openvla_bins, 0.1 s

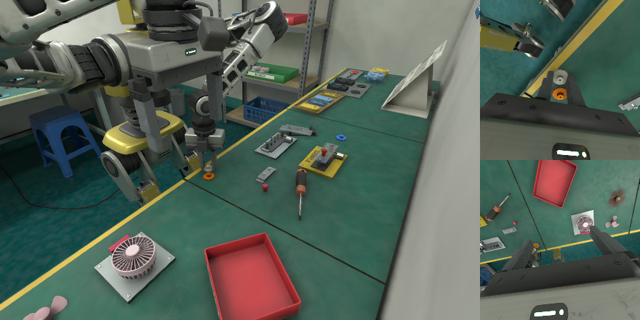R -77 -51 380, 1 83 56, -61 45 -65, 110. L -102 16 812, 1 83 56, 99 6 -11, 25. Base. Camera 485, -1 -83 -56

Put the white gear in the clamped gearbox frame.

128 128 128 128 128 128 255 128 128 128 128 128 128 1 128 128 128
